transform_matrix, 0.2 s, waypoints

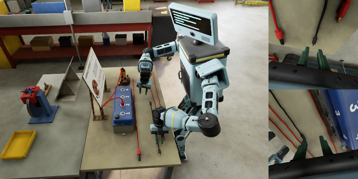R 416 39 162, 5 -7 -100, 96 -27 7, 37. L 343 456 86, 0 42 -91, -100 1 1, 25. Base. Camera 524 1100 1083, -3 -77 -64, -100 5 -1
right matrix: 0.269 0.962 0.049 0.416 0.962 -0.266 -0.065 0.039 -0.049 0.065 -0.997 0.162; gripper: 0.037
left matrix: -0.010 -1.000 -0.003 0.343 -0.908 0.008 0.418 0.456 -0.418 0.007 -0.908 0.086; gripper: 0.025
base: 0.000 0.000 0.000

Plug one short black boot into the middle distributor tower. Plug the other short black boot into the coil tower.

right matrix: 0.183 0.983 0.020 0.395 0.966 -0.176 -0.190 0.036 -0.183 0.054 -0.982 0.134
